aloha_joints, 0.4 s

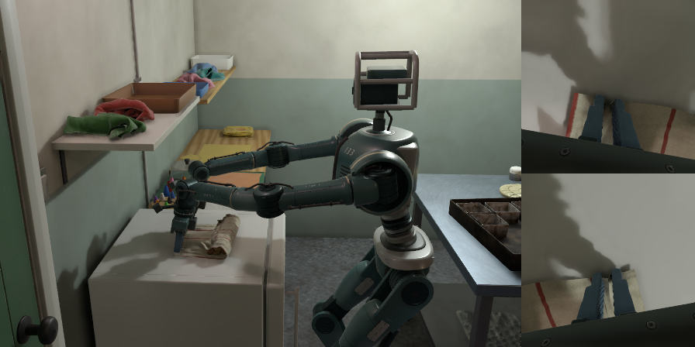R joints 80 1 -79 33 70 -77 31, 662 -72 15, 20 1 -98, 2 -100 -1, 12. L joints 81 6 -83 38 74 -77 32, 662 106 15, 19 0 -98, 0 -100 0, 13. Torso joints 366. Base. Camera 280 1583 773, 7 -95 -32, -100 -8 0
[1.406, 0.112, -1.453, 0.662, 1.289, -1.339, 0.563, 0.12, 1.389, 0.014, -1.379, 0.577, 1.213, -1.343, 0.549, 0.11, 0.366, 0.000, 0.000, 0.000]

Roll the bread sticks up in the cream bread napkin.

[1.405, 0.107, -1.453, 0.656, 1.288, -1.337, 0.563, 0.07, 1.386, 0.003, -1.377, 0.559, 1.216, -1.341, 0.541, 0.07, 0.366, 0.000, 0.000, 0.000]
